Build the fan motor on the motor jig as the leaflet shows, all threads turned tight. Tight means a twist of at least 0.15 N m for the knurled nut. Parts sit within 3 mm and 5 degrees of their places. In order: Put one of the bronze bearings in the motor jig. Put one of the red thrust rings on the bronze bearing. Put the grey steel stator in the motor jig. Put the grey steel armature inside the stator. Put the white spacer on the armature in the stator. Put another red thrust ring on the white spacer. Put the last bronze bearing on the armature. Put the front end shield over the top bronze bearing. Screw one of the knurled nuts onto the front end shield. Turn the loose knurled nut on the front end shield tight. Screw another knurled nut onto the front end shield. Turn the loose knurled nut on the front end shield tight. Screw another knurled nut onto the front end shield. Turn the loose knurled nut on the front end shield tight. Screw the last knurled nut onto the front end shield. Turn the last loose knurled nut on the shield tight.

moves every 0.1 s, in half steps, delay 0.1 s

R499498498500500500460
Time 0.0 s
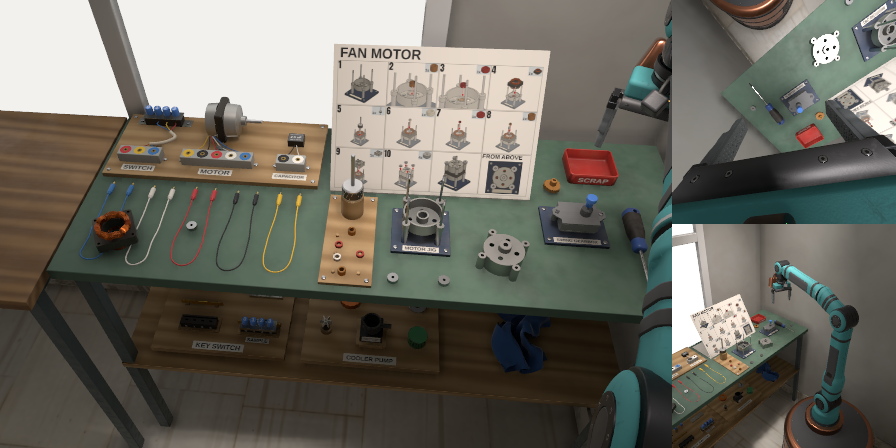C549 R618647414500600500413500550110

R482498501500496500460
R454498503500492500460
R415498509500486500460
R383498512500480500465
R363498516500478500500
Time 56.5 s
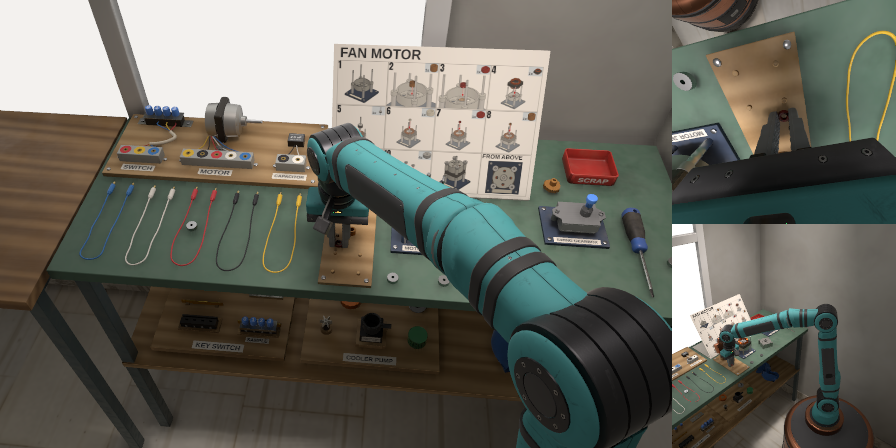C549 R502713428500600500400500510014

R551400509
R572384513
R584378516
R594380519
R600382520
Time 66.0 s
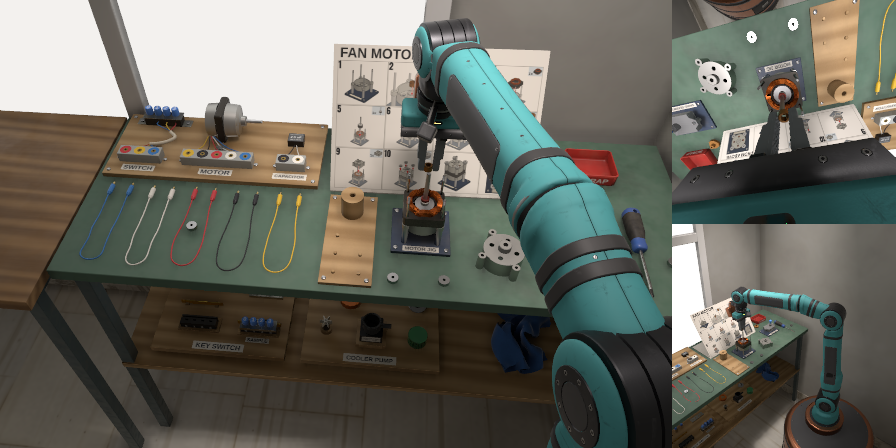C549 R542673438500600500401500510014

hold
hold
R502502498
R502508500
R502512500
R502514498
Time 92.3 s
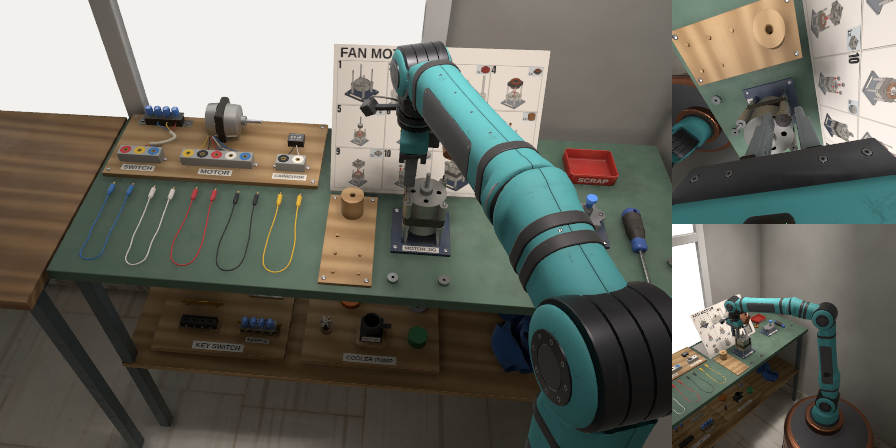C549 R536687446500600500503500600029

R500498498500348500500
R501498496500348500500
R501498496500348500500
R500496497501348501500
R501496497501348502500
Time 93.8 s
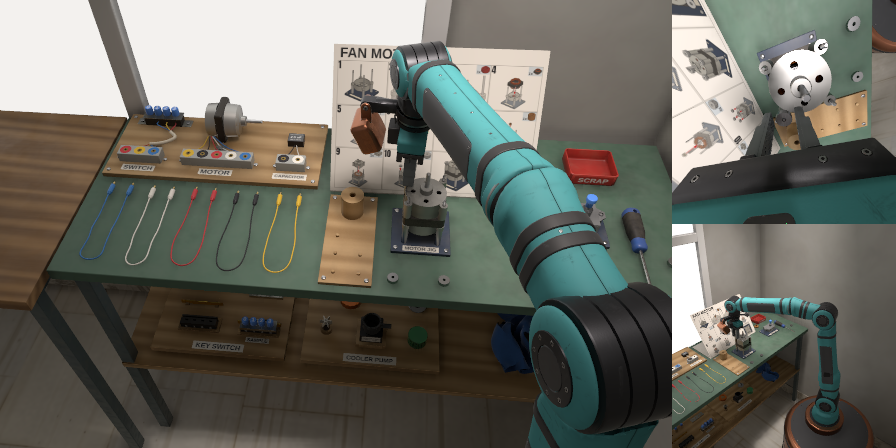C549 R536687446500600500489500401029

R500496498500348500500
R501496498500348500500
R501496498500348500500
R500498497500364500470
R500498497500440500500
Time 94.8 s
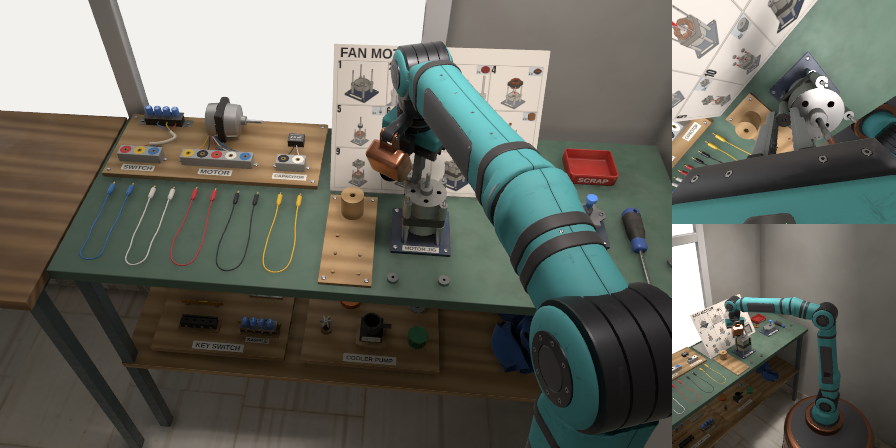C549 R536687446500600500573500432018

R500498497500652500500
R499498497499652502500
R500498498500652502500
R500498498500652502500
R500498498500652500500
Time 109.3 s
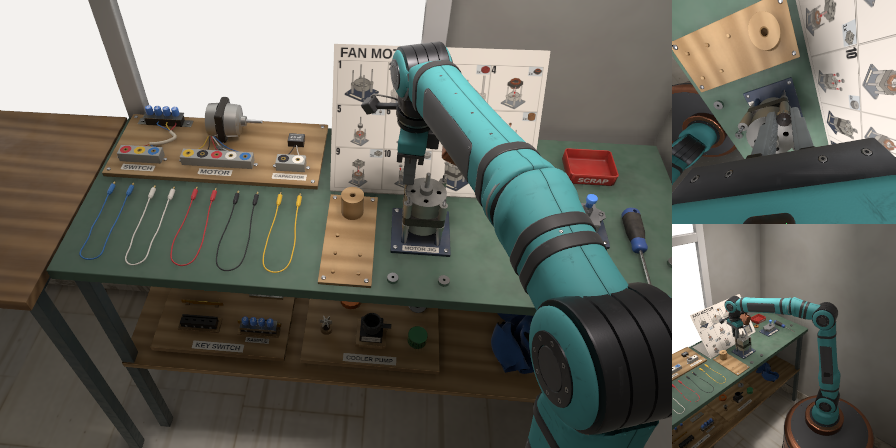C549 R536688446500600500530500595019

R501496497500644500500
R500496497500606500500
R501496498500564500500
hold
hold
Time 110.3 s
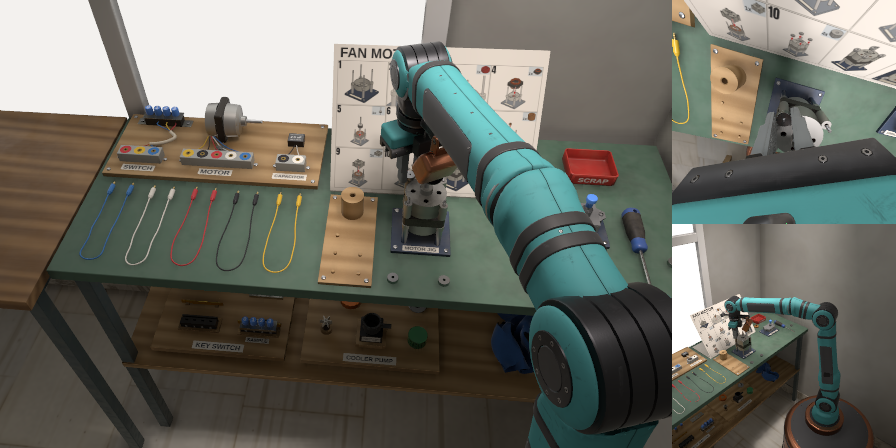C549 R536687446500600500591500541029

R500498496500356500500
R500498497500352500500
R500498497500350500500
R501496497500348500500
R501496498500348500500
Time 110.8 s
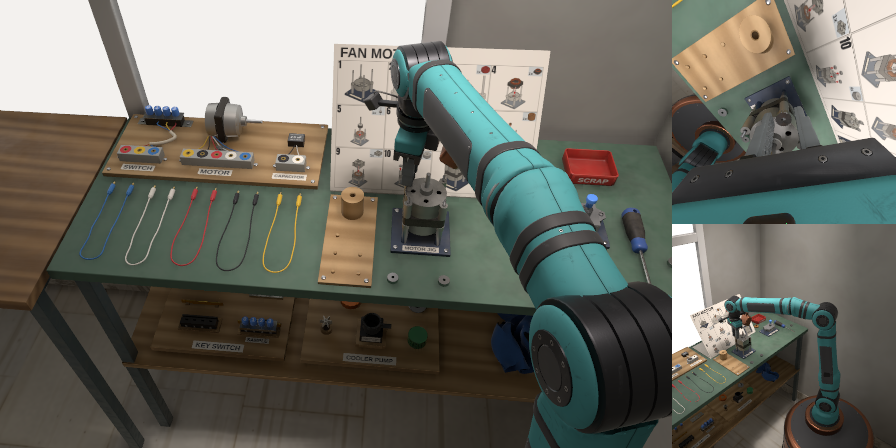C549 R536687446500600500523500597029

R500496496502348500500
R501498496502348500500
R500498496502348501500
R501498498500348500500
R501498499500348500500
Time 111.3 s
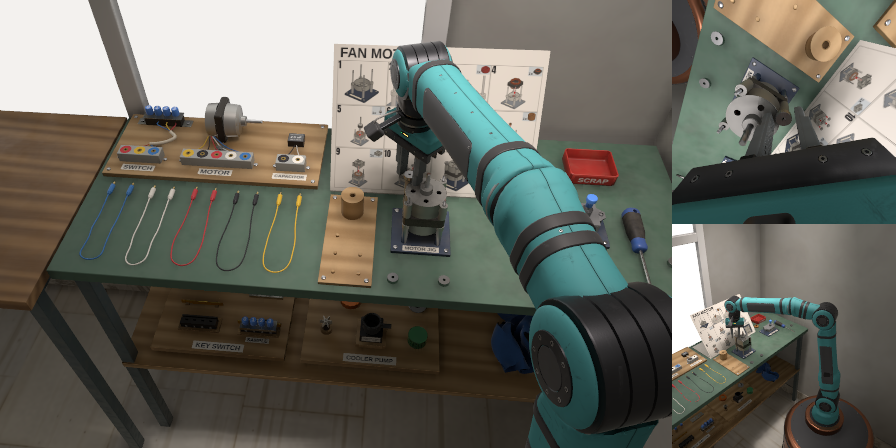C549 R536687446500600500429500570029

R502496499500348500500
R501496497501348502500
R499496496500348502500
R500496496502350500500
R500498498502350500500
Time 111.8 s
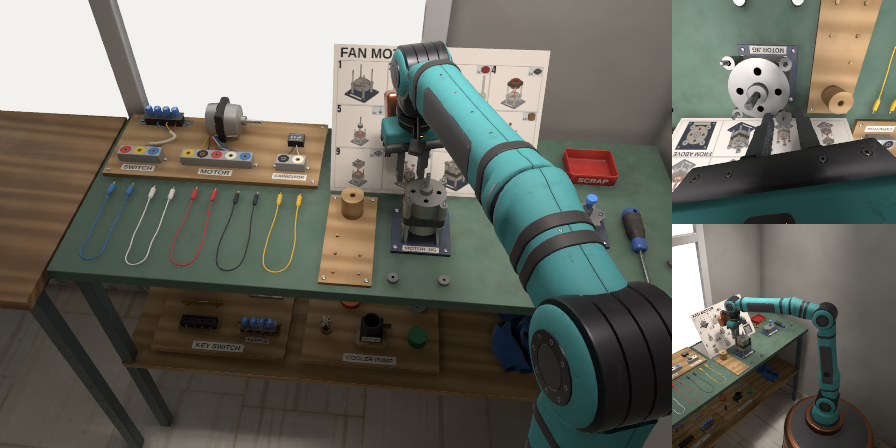C549 R536687446500600500403500476029

R501498498500350500500
R501498498500348500500
R500498497500348500500
R501496497500348500500
R501496497500348500500
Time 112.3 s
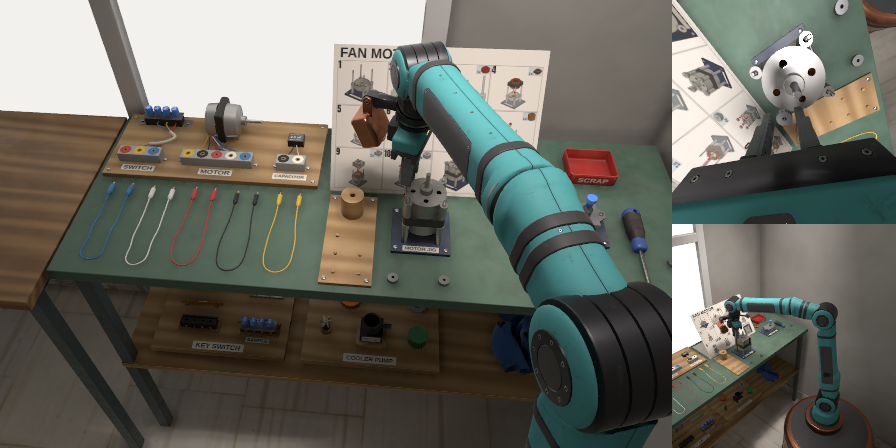C549 R536688446500600500469500405029

R502496498500348500500
R500498498500348500500
R501498498500348500500
R499498497500348500500
R500498497500364500470
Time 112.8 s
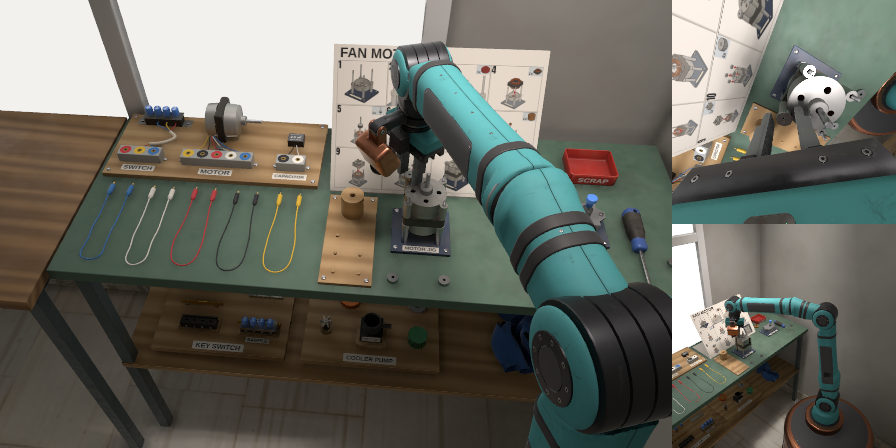C549 R536687446500600500565500424029

R500496497500440500500
R501496497500528500500
R501496497500600500500
R501496497500636500500
R501496497500648500500
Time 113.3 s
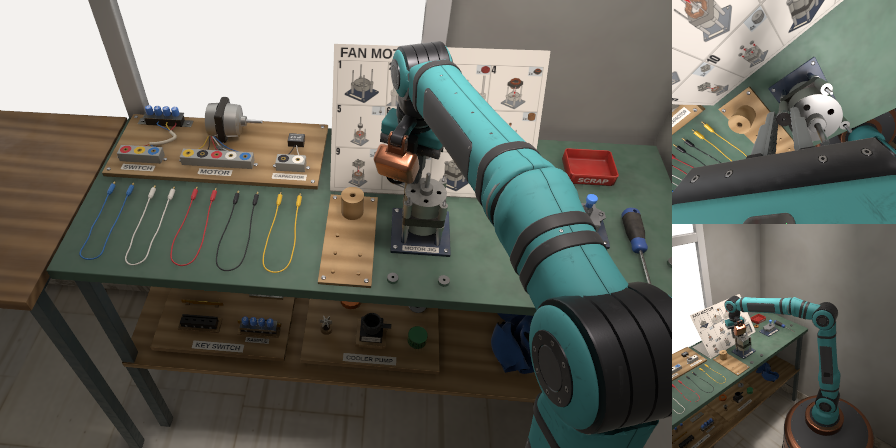C549 R536688446500600500585500447020

R500496497500652500500
R500496497500652500500
R501496498500654500500
R500496498500652500500
R500496498500652500500
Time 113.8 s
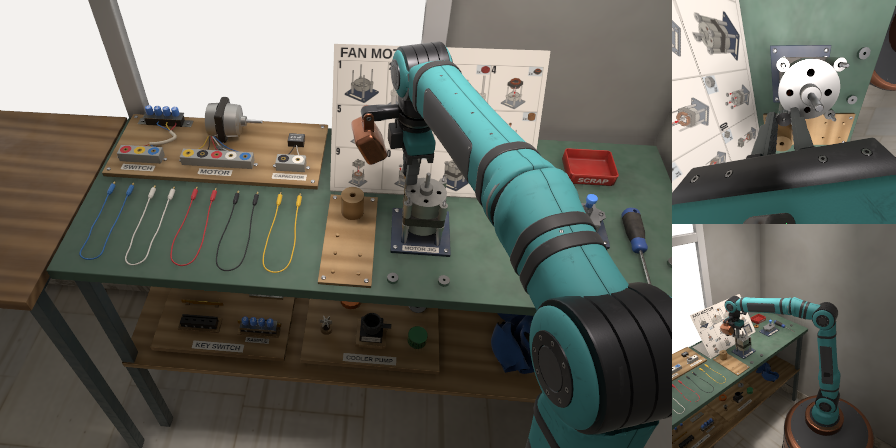C549 R536688446500600500501500400020

R500496498500652500500
R499496498500654500500
R499496498500654500500
R500496500500654500500
R501496498500652500500
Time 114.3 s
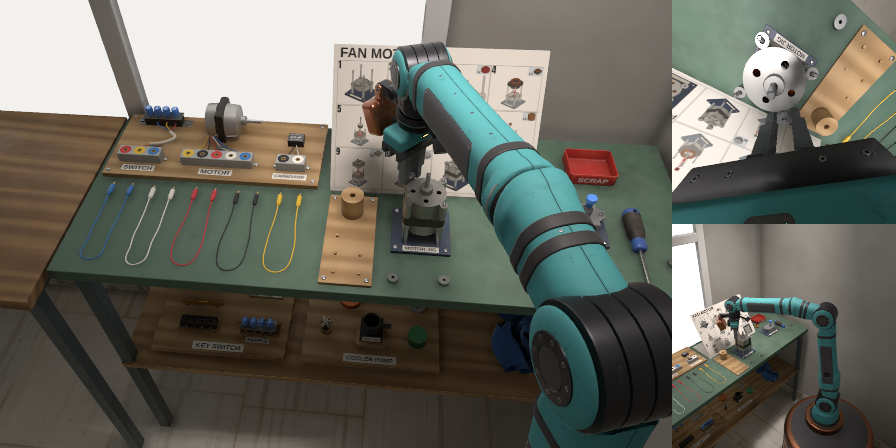C549 R536688446500600500415500448020

R501496498502652501500
R500496498502652500500
R500496498502654500500
R500496500500654500500
R502496499500654500500
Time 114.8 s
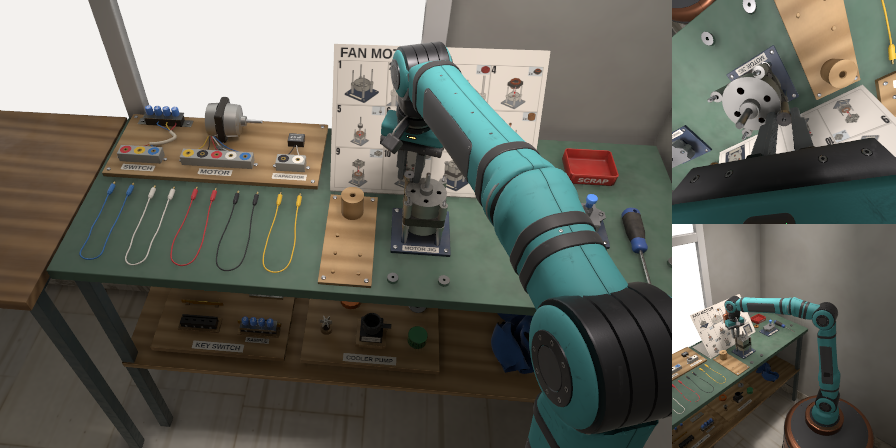C549 R536688446500600500411500545020

R502496499500654500500
R500496497500646500500
R499496497500608500500
R499496498500562500500
R500496498500528500500
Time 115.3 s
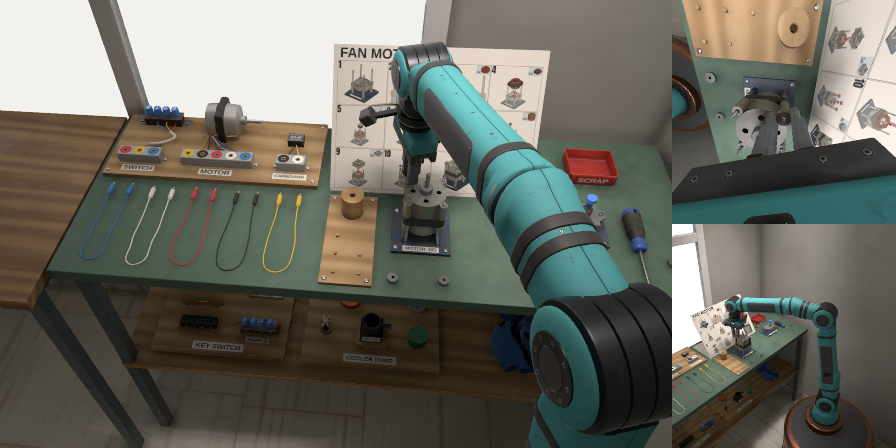C549 R536688446500600500487500599019

hold
hold
hold
R500496498500502500511
hold
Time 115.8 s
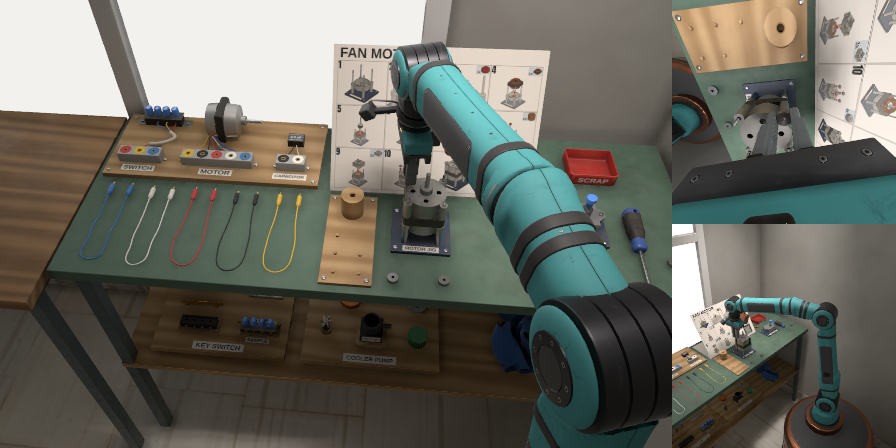C549 R536688446500600500498500600019

hold
hold
R500494498
R500474498500498500500
R502446496500492500500
R504410486500480500500
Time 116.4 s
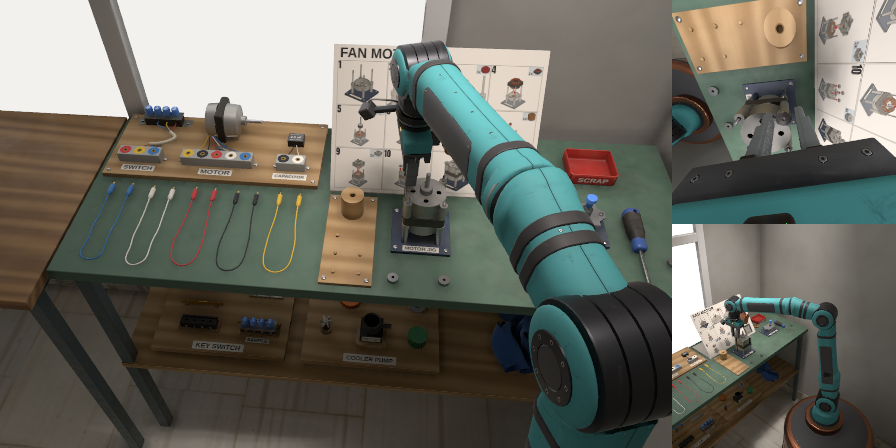C549 R536687446500600500499500600030

R511388472500468500500
R518392447500460500500
R529418420500456500500
R538464394502454500500
R542512380502452500500
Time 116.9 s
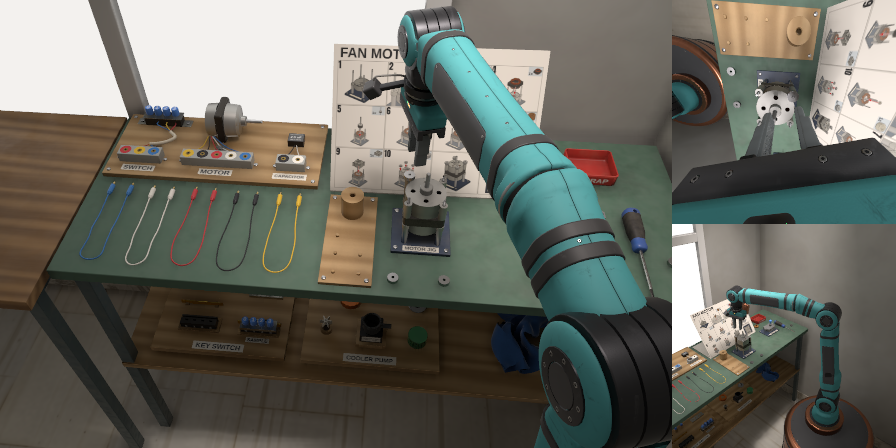C549 R537671442500600500482500598030

R542554377500450500500
R541584383500450500500
R538606396500448500500
R534618407500448500500
R528628421500450500500
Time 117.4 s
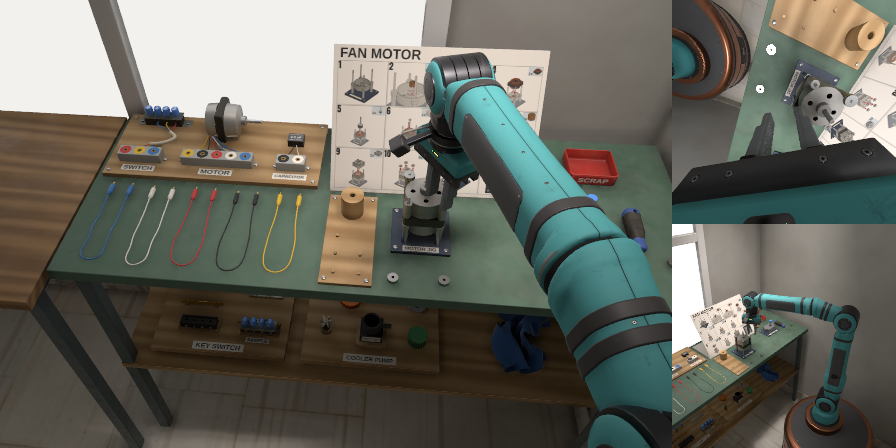C549 R546679418500600500449500586030

R522630435500452500500
R515620453500458500500
R509600470500464500500
R506566483500476500500
R503534492
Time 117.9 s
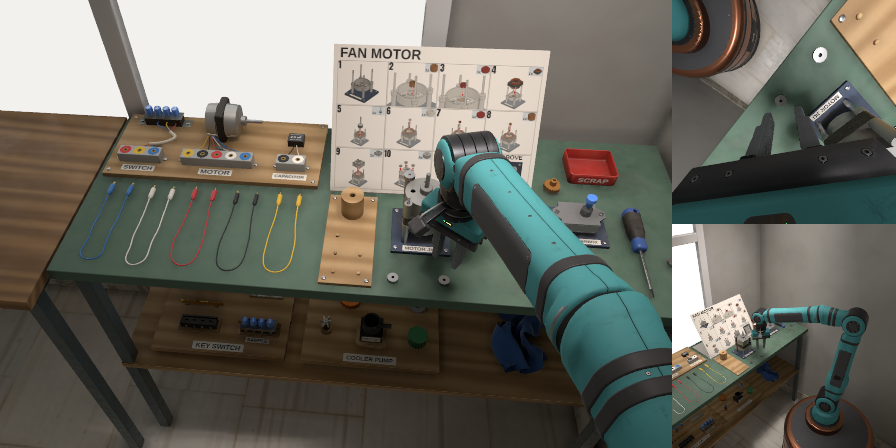C549 R550703407500600500425500566030

hold
hold
hold
hold
R499514498
R499530498
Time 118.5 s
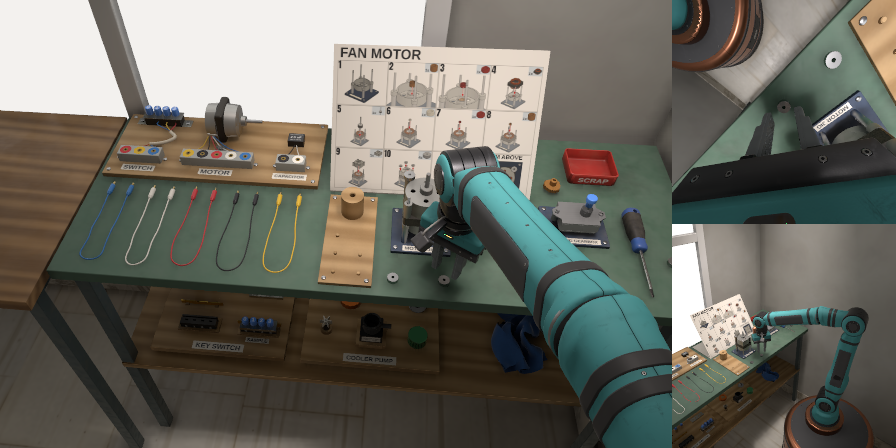C549 R550707406500600500421500561030

R499546498
R502548499
R502536499
hold
R500506497
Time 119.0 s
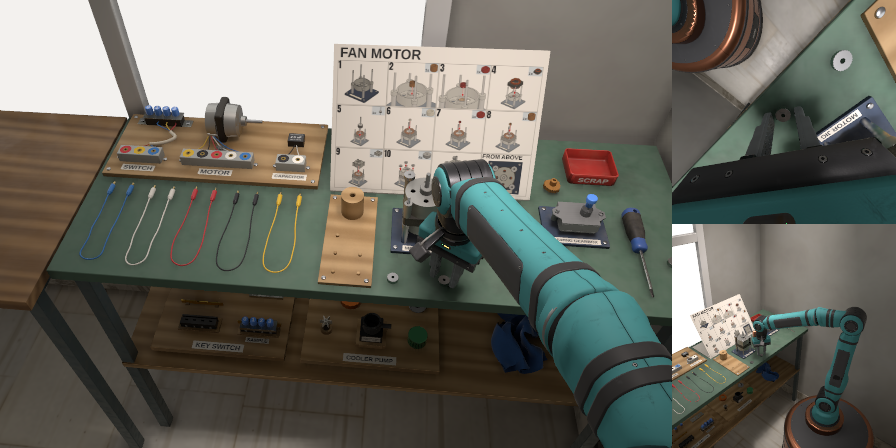C549 R550715406500600500421500561030

R500500497502500499500
hold
R500498497502500499470
R499498498500500500500
hold
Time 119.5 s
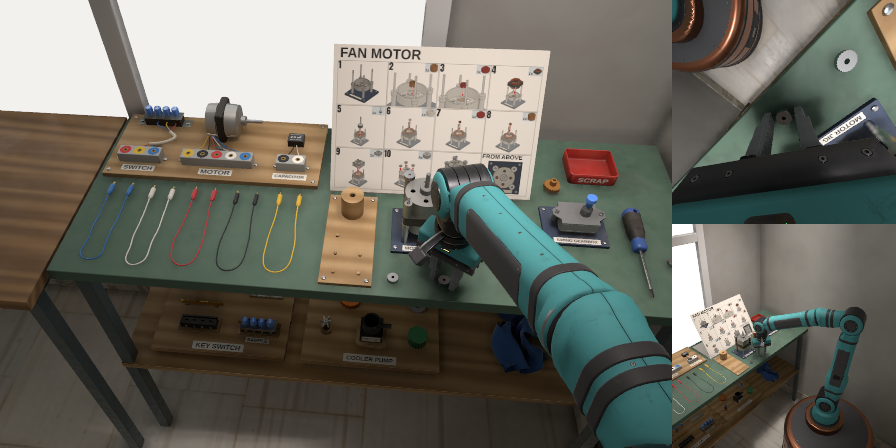C549 R550716406500600500421500561028

hold
R502486499
R500464497
R500430500
R501398504
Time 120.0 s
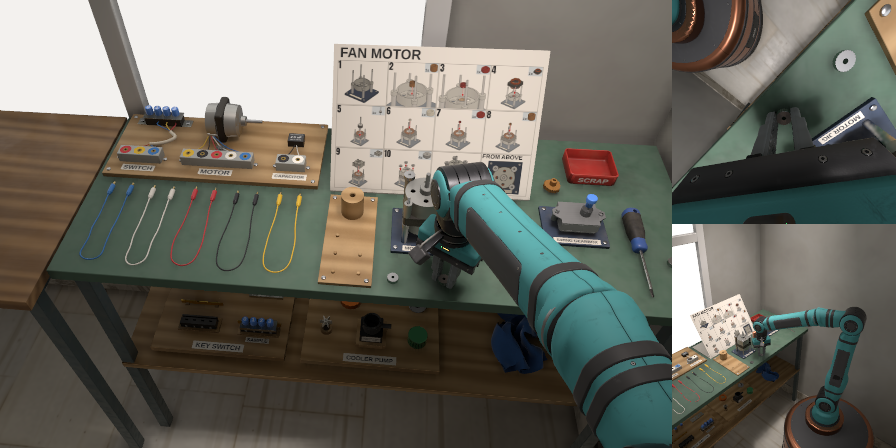C549 R550715406500600500421500561020

R500382510500492500500
R502382519500480500500
R501394527500466500500
R500404537500456500500
R499414546500450500500
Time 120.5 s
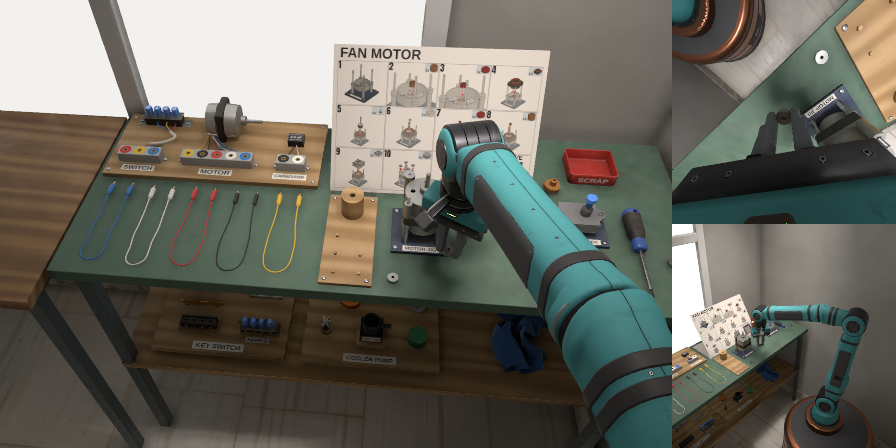C549 R550694409500600500416500555020

R499422556500446500500
R498434565500446500500
R500448575500446500500
R500474573500450500500
R500502560500456500500
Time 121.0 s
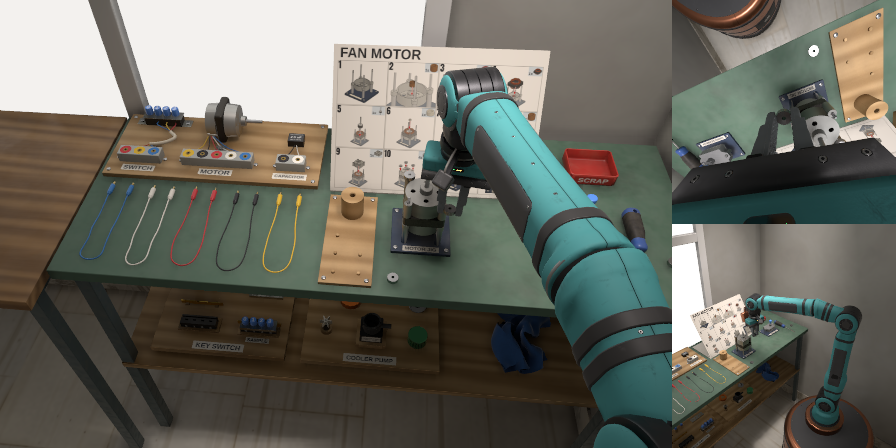C549 R550680420500600500403500523020

R500518538500466500500
R500516520
hold
hold
hold
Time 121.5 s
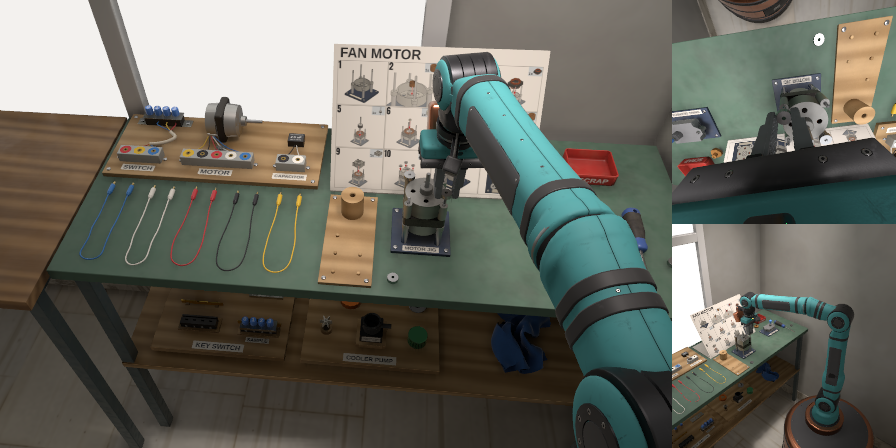C549 R550681428500600500400500501020

hold
R500504498502502500500
R500510498502506500500
R500514498500518500500
R500514498500530500500
R502512498500538500500
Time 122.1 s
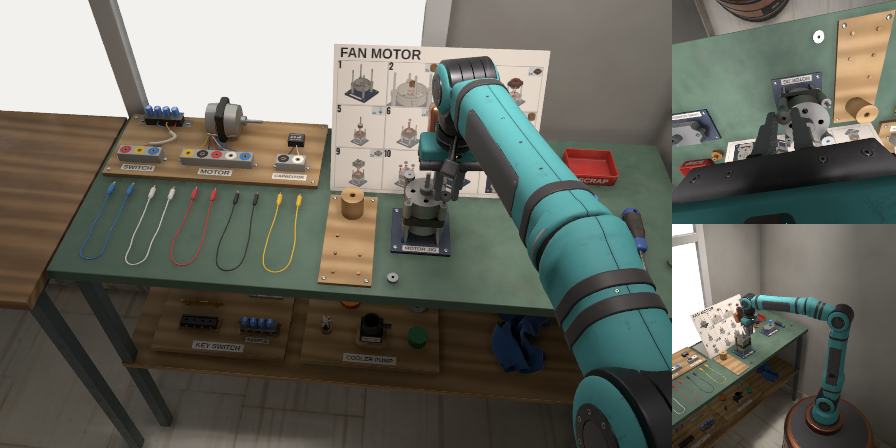C549 R550683429500600500400500506020

R502514498500544500500
R500518498500544500500
R500516498500550500500
R499508498500576500500
R499504498503608501500
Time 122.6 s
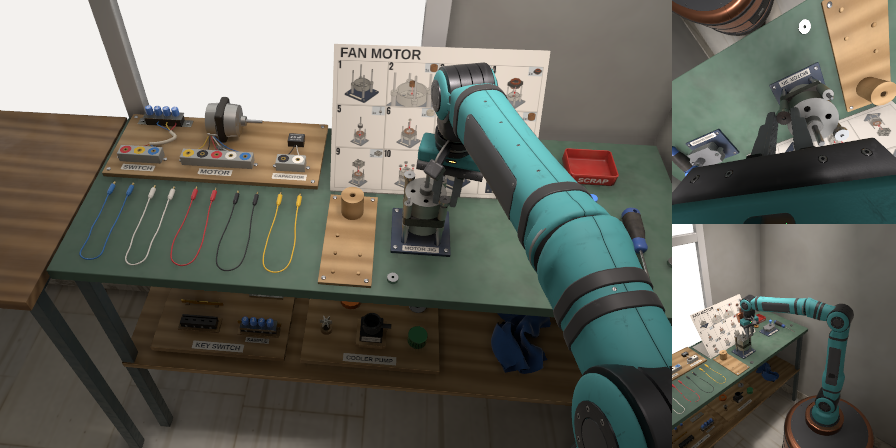C549 R550686429500600499406501535020

R499502498501632502500
R499502498500644500500
R499502499500650500500
R498502499500652500500
R498502499500652500500
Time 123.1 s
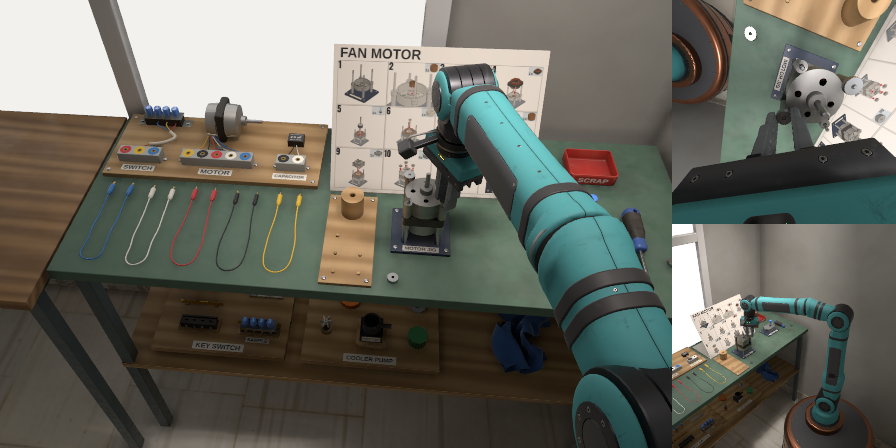C549 R550686428500600500467500595020

R498502500500652500500
R500502498500652500500
R500502498500652500500
R499502498500652500500
R499502498500644500500
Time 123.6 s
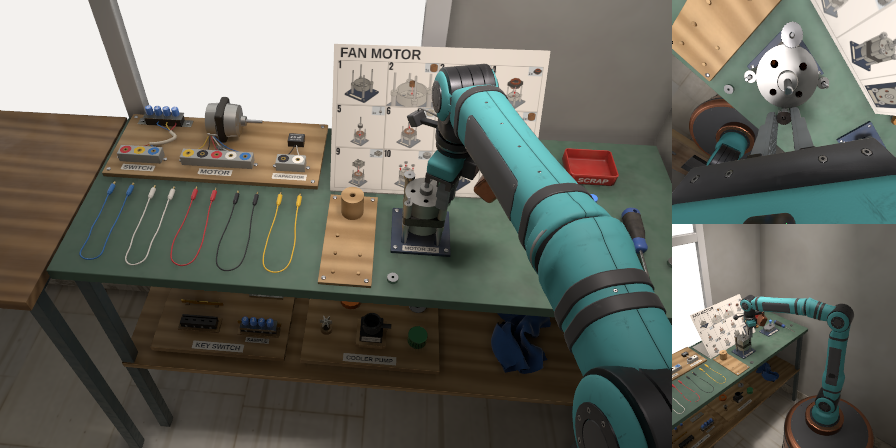C549 R550686428500600500563500578020

R499502499500606500500
R498502499500562500500
hold
R500502500500510500500
hold
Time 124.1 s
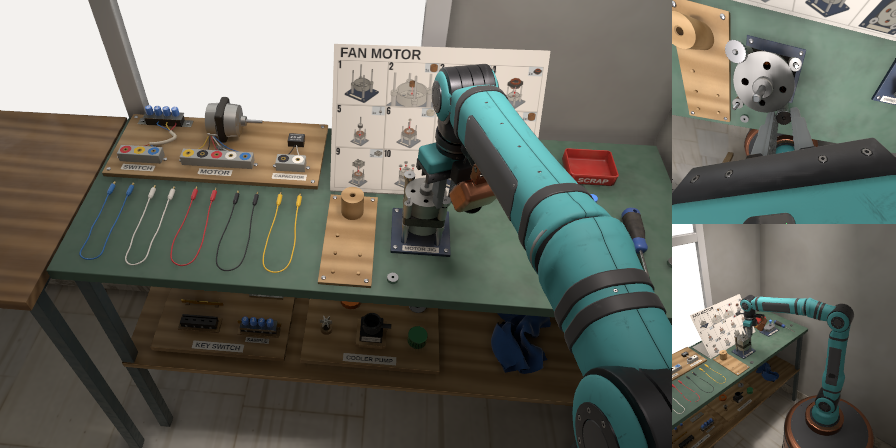C549 R550686428500600500595500532020

hold
hold
R500504500500500500510
R500506500500492500509
R501506498500454500500
R499500496502410501500
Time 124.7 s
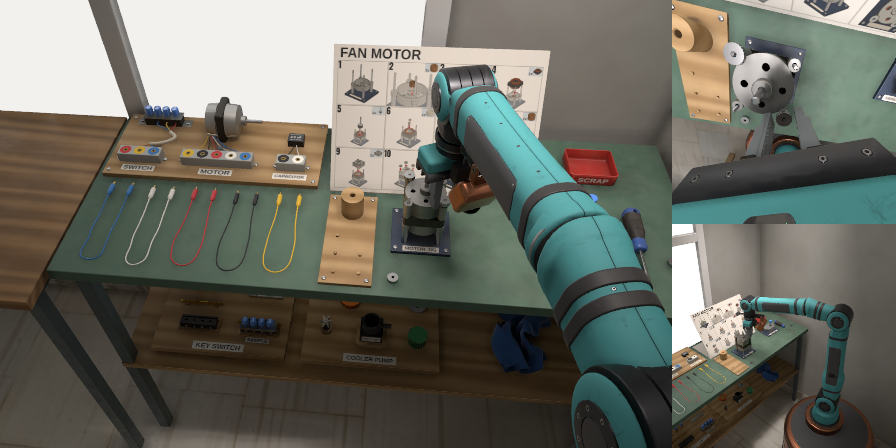C549 R550687429500600499595500531029

R500496496502374501500
R499496497502356501500
R501496498500350500500
R500498497500346500500
R501498497502346499500
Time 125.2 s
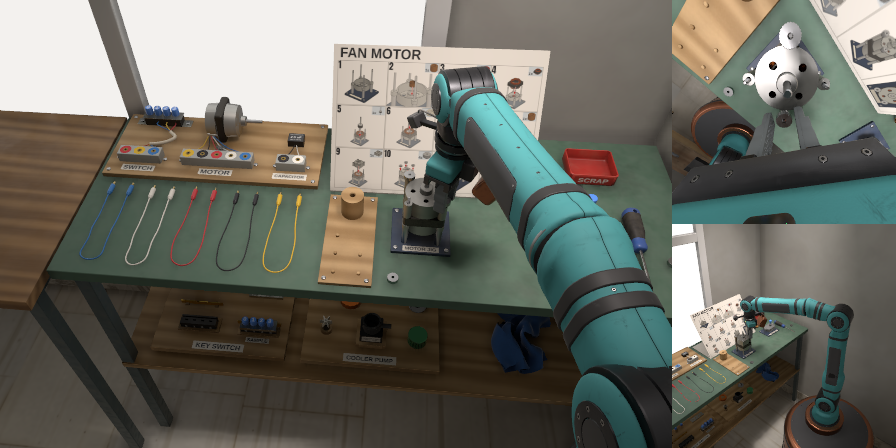C549 R550687429500600500548500588029

R501498498502346499500
R502496498502348500500
R500496496500348500500
R501496496500348500500
R499498497500346500500
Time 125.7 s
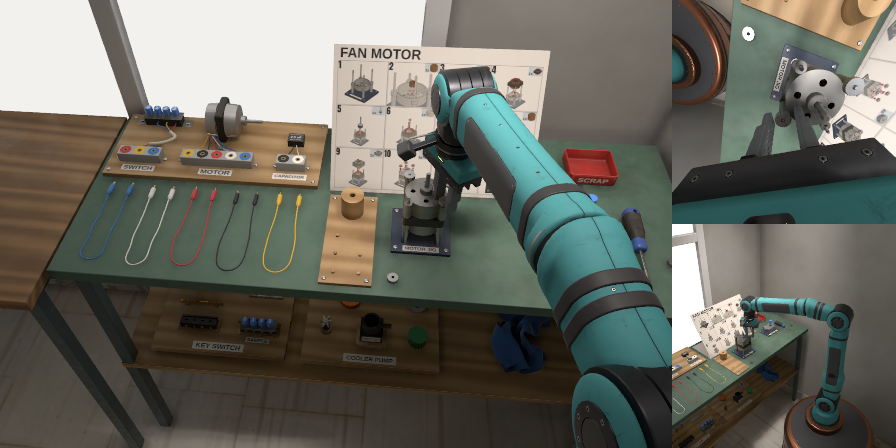C549 R550687429500600500450500586029

R500498497501346501500
R500498497501346502500
R501498497501348502500
R502496498500348500500
R502498498500348500500
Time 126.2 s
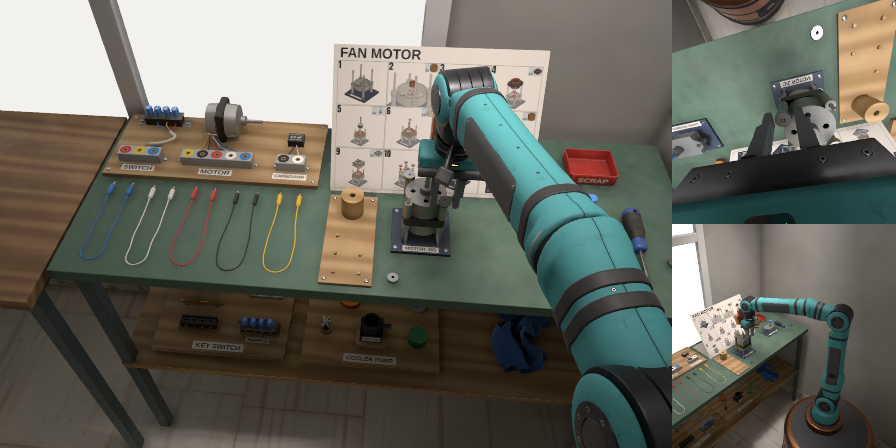C549 R550687429500600500400500501029

R500498498500346500500
R501498498502346501500
R501496498502346501500
R500496497500348500500
R501496497500348500500
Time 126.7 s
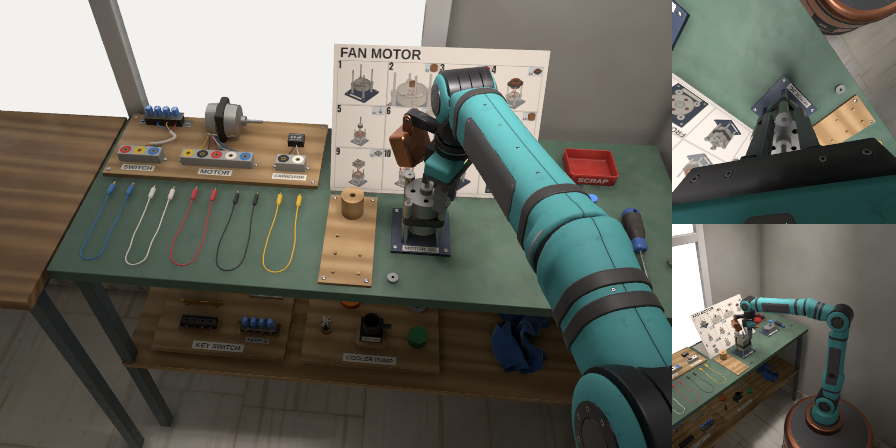C549 R550688429500600500447500415029

R501498497500348500500
R502498498500346500500
R502498496500346500500
R501498498500346500500
R499498497500348500500
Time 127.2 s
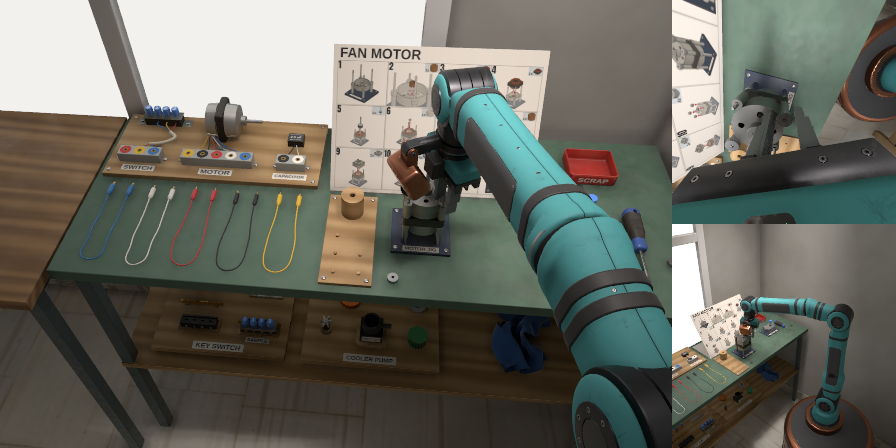C549 R550687429500600500545500411029

R500496497500362500471
R500496497500438500500
R501496497500528500500
R499496498500602500500
R499496498500640500500
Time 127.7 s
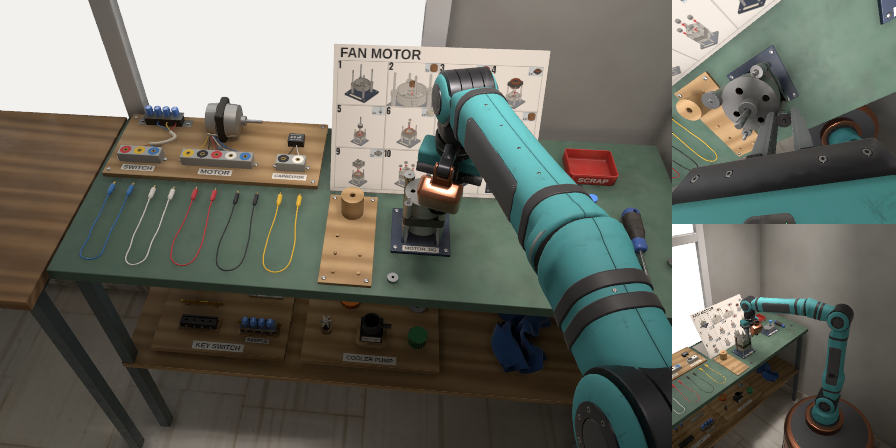C549 R550688428500600500593500462020

R499496498500652500500
R499496499500656500500
R499496497500656500500
R499496497500656500500
R500496498500656500500
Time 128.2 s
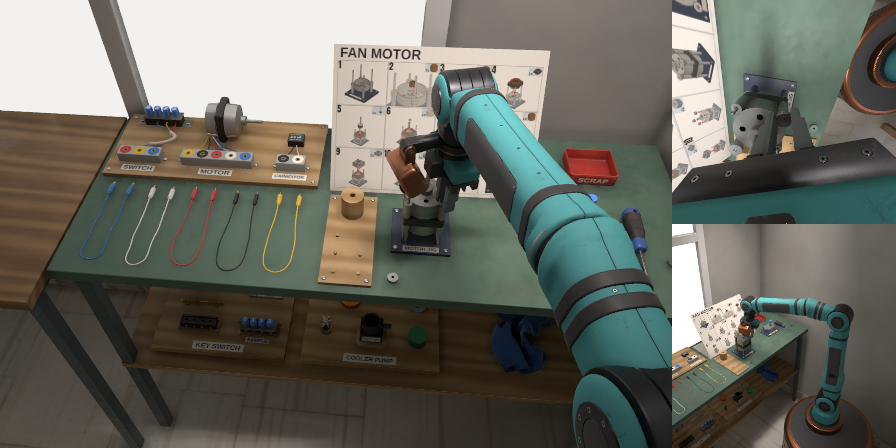C549 R550688428500600500517500401020

R500496498500656500500
R500496498500658500500
R499496498500658500500
R499496498500658500500
R498496499500656500500
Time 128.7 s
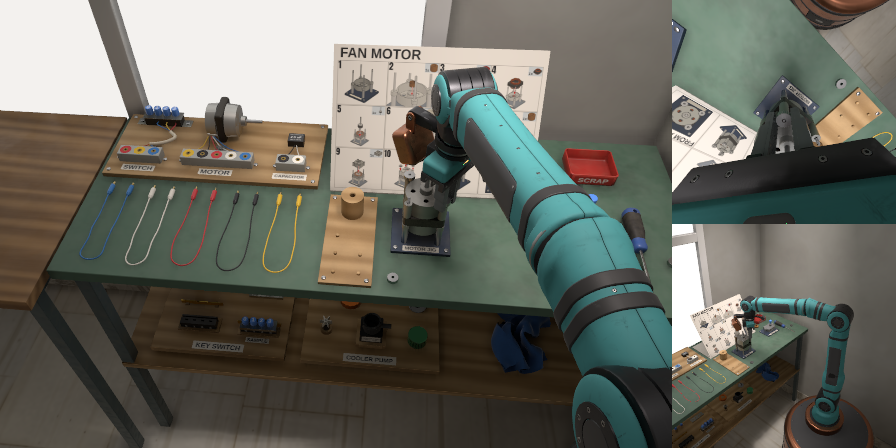C549 R550688428500600500423500436020

R500496500500656500500
R500496500500656500500
R500496500500656500500
R500496500502656500500
R500496500502658499500
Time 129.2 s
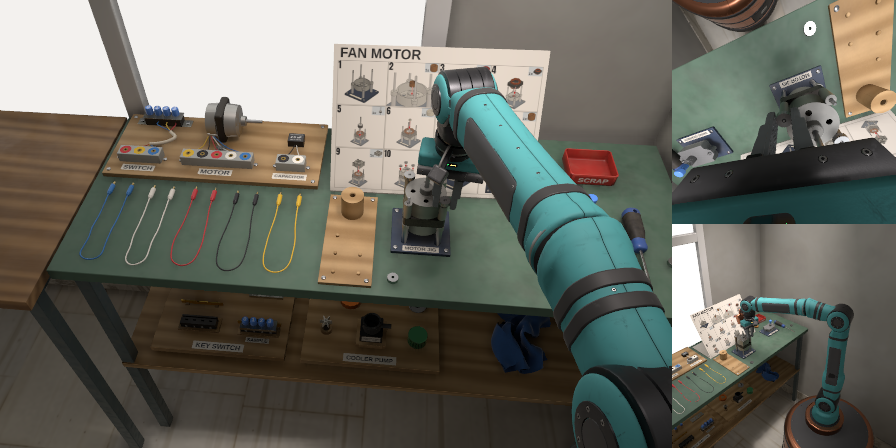C549 R550688428500600500406500534020

R500496500502658499500
R500496500500658500500
R501496498500656500500
R501496498500656500500
R500496498500648500500
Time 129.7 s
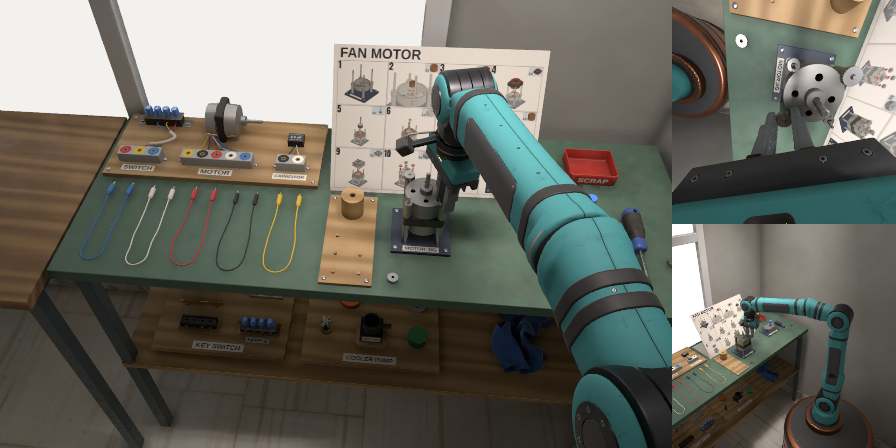C549 R550688428500600500483500599020

R500496498500610500500
R500496498500566500500
hold
hold
hold
